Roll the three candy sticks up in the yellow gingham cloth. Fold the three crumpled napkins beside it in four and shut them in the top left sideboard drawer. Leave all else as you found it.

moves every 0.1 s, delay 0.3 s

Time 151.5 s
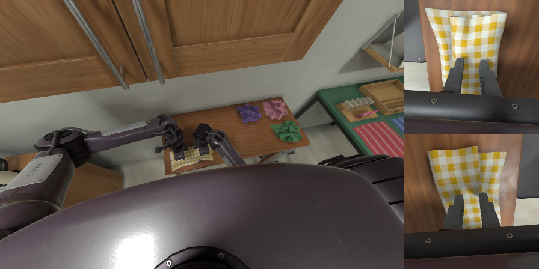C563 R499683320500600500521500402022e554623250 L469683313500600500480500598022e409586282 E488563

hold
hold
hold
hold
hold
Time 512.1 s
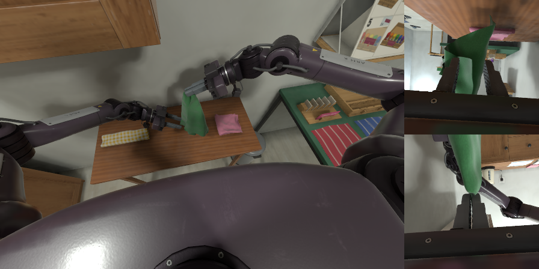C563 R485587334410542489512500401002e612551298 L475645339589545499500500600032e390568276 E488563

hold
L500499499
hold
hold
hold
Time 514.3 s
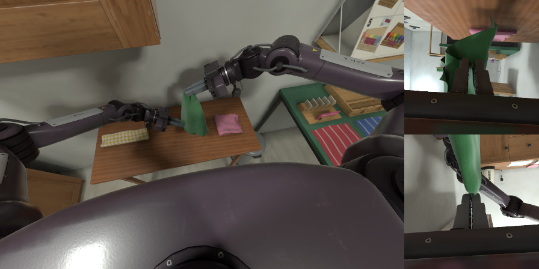C563 R485587334410542489512500401002e612551298 L476646339589545500500500600002e390568276 E488563

hold
L500500499500500500505
hold
hold
hold
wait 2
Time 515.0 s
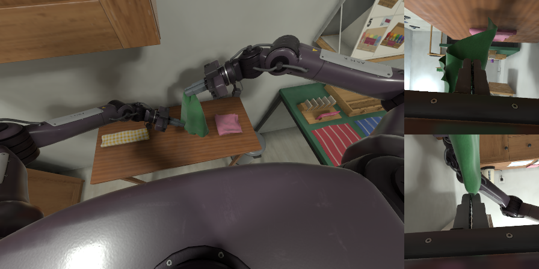C563 R485587334410542489512500401002e612551298 L476646339589545500500500600002e390569276 E488563

hold
hold
L499499498
hold
L499499499
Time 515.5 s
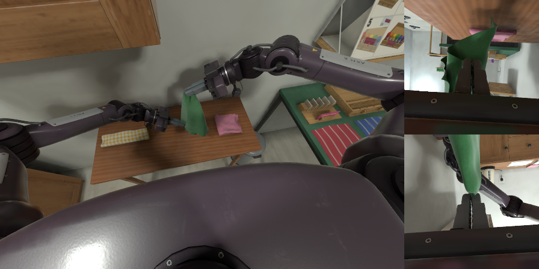C563 R485587334410542489512500401002e612551298 L476646339589545500500500600002e390569276 E488563

hold
hold
hold
hold
hold
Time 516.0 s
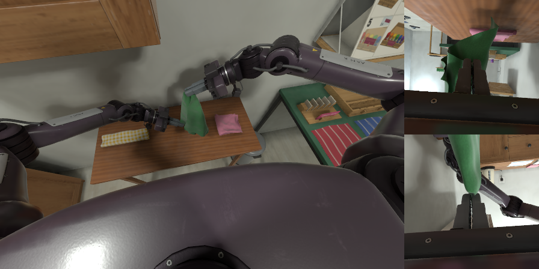C563 R485587334410542489512500401002e612551298 L476646339589545500500500600002e390568276 E488563

hold
hold
hold
R501499501501502500500 L497497500502499502500
R502498504501503501500 L494496502503497503500
R503497505500504501500 L492494503504497504500e494491497
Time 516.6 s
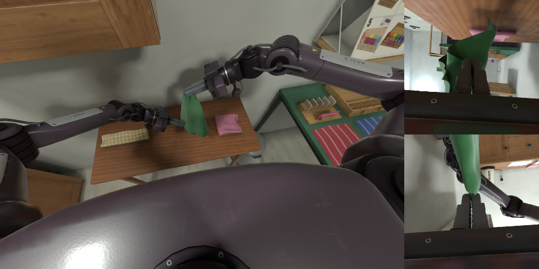C563 R485587334410542489512500401002e612551298 L476646339589545500500500600002e390568276 E488563

R503497506500504500500 L491493503505497504500e494490498
R503497507501505500500 L490492504505496505500
R503497508501505501500 L489493505505495505500
R503498508500506501500 L489492505506495506500
R504498510500506501500 L488490506506495506500
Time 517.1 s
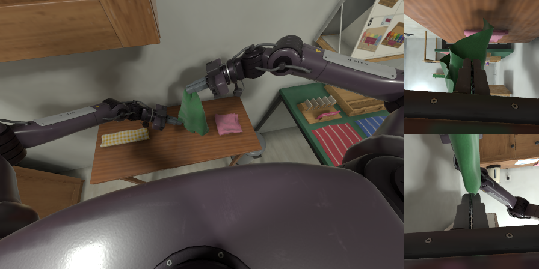C563 R487586337409542495506501400002e613551296 L472644340586551507495493600002e386563273 E488563

R504498510500506501500 L487490506507495507500
R504498510501507501500 L487490506507494507500
R504498510501508501500 L487489507507494507500
R504499511500508500500 L486488507508494507500
R503499512500508500500 L486487507508494508500
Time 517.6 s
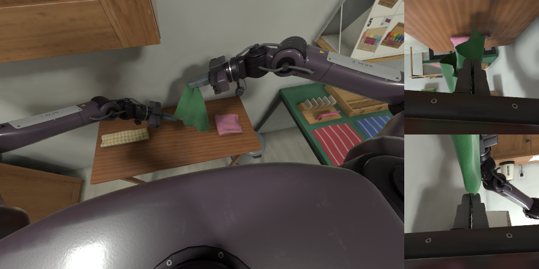C563 R489585343408540505494501400002e615552294 L465639344578559522487481597002e381558267 E488563

R503500513501508501500 L485487508508493508500
R503500513501508501500 L485487508509493509500
R503501513501509501500 L486487508509493509500
R503501513501509501500 L486486508508493509500
R503502513500509501500e498500503 L486486508508493509500
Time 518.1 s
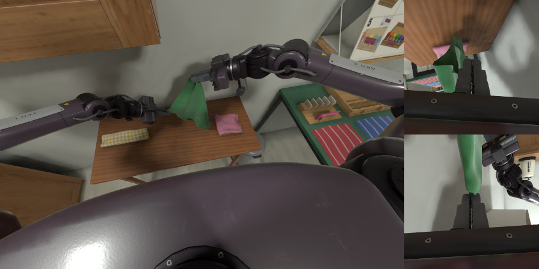C563 R490585350410539518481501402002e616552293 L458633348566565538480466592002e377555262 E488563

R502503513500509501500e497500504 L486486509509493509500
R502503513501509501500e497501504 L486486509509493509500
R501504513501509501500 L487486509509492508500
R501505513501509501500 L487487509510492508500
R501506513500508501500 L487486509509493509500
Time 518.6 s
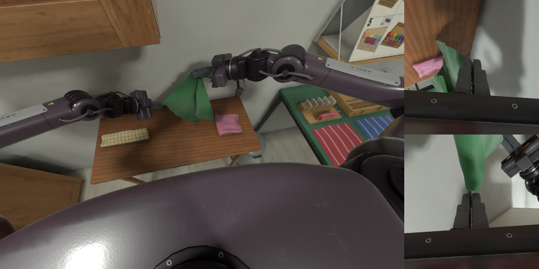C563 R492586358413537533465502406002e615553293 L450626353548567557476448582002e375551257 E488563

R501506513500508501500 L488486508509493509500e501495502
R501506514501509501500 L488487509509493509500
R500507513501509501500 L489487509509493509500
R500507512501509501500 L490487508508493508500
R499507511500508501500 L490487508508493508500
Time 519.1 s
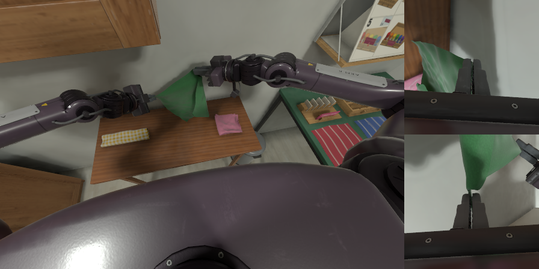C563 R492590367420535549449501414002e613555296 L443618359526561575476429566002e374549256 E488563

R499507511500508501500 L491488508508493508500
R499507512501508501500 L491488508508493508500
R498507511501507501500 L492489507508494508500
R498507510500507501500 L493489507508494507500
R498507509500507501500 L493490507507494507500
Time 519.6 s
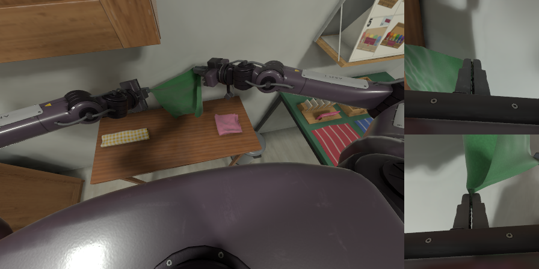C563 R492594373427533560437501423002e611558299 L437612364509553584480418553002e375549257 E488563

R499507508501507500500 L493490506507495507500
R499507508501506500500 L494490506506495506500
R498506507500506500500e490503509 L495491505506495505500
R499506507500506501500 L496492505506496505500
R499505506501505501500 L496493504505496505500e506496512
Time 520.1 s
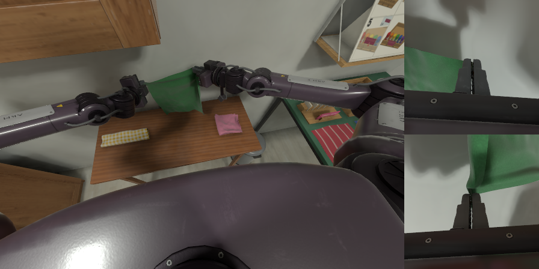C563 R490599380436532570426500432002e605562303 L433606369491540591488409539002e377549262 E488563

R499504505501504500500 L496493504504497504500e507494510
R499503504500503500500 L497494503503497503500
R500502501500502500500 L498496500502498502500
hold
hold
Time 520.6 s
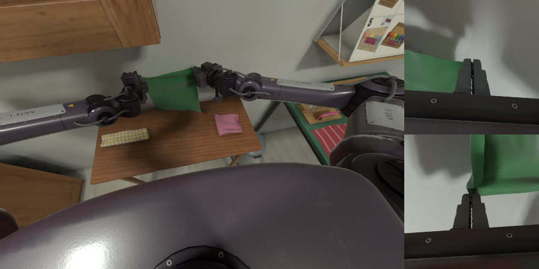C563 R489601383441530575421500439002e602564306 L431603372482531593493405530002e379547266 E488563

hold
R501500499 L499500499
hold
hold
hold
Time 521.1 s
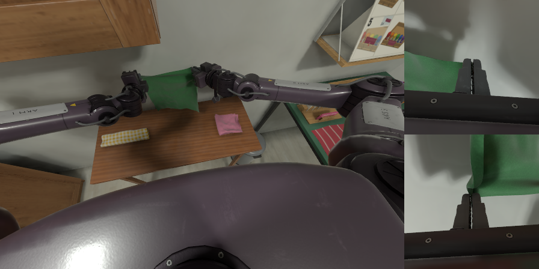C563 R489602384443530576420500440002e601564306 L431602372480529594494404528002e380547267 E488563

hold
hold
hold
hold
hold
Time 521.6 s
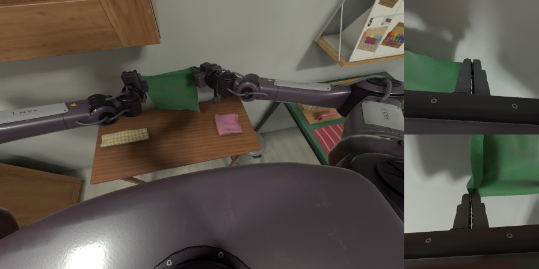C563 R489602384443530576420500440002e601564306 L431602372480529594494404528002e380547267 E488563

R502504493 L501505493
R503510488 L502510487
R504514484 L504513484
R504515482 L504515482e502504505
R504517479 L504518479499500500500e501512500
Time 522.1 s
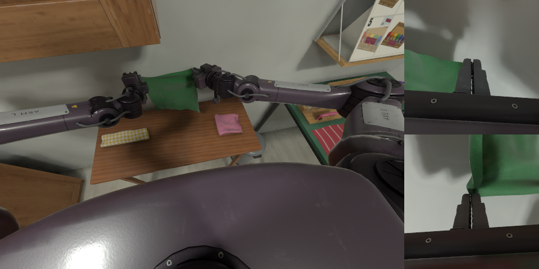C563 R489604381443531576420499440002e602565305 L431604370480529594494404529002e380547267 E488563

R505520476499500499500 L505521476497500500500e499516498
R506523472 L505523472497500499500e500518497
R506525470 L506525470497500499500e502519499
R506526469500500499500e502509494 L506526468496500499500e503517503
R507527468499500499500e500509494 L507527468496500500500e506520505
